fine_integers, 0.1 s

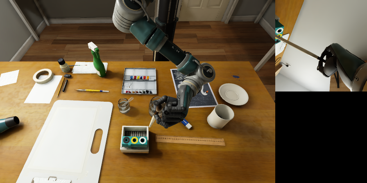R 529 -522 279, -32 -95 0, 94 -31 -10, 0, tips 18 35 105, 19 55 107, 6 45 63, -11 43 56, -22 42 51. Base. Camera 697 -656 685, -53 27 -80, 48 87 -3
52882,-52247,27899,14014,11272,-15180,0,1796,3536,10545,1894,5465,10727,617,4465,6307,-1053,4257,5600,-2196,4166,5124,0,0,0

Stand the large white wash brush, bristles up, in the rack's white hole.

53017,-54420,27352,15356,9961,-15328,0,2114,5352,9533,2289,3673,9433,613,4512,6371,-1074,4277,5562,-2149,4167,5127,-3,-14,1
